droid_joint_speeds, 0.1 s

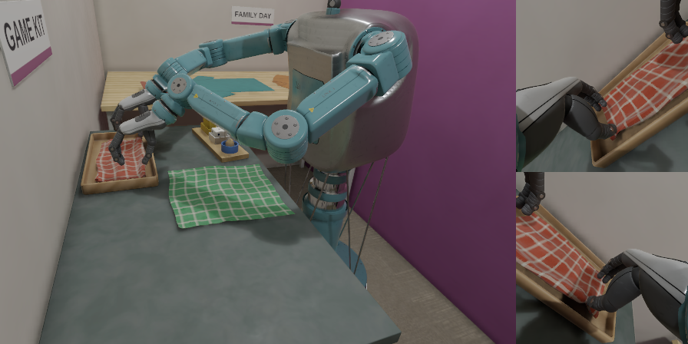R joints 83 30 -84 87 32 -62 68, 663 -135 52, 18 0 -98, 98 2 18, 40, tips 15 19 124, 21 74 125, 4 74 125. L joints 66 12 -57 81 13 -76 55, 660 61 52, 18 0 -98, -98 -2 -18, 40, tips 15 -19 124, 21 -74 125, 4 -74 125. Torso joints 237. Base. Camera 637 860 425, -33 -82 -46, -94 34 7

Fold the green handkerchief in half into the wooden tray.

[0.15, 0.01, 0.10, 0.24, 0.13, -0.30, -0.02, 0.58, 0.000, 0.000, 0.000, 0.000, 0.000, 0.000, 0.000, 0.000, 0.000, 0.10, 0.10, 0.12, 0.30, 0.13, -0.30, -0.09, 0.58, 0.000, 0.000, 0.000, 0.000, 0.000, 0.000, 0.000, 0.000, 0.000, 0.000, 0.000, 0.000, 0.00]
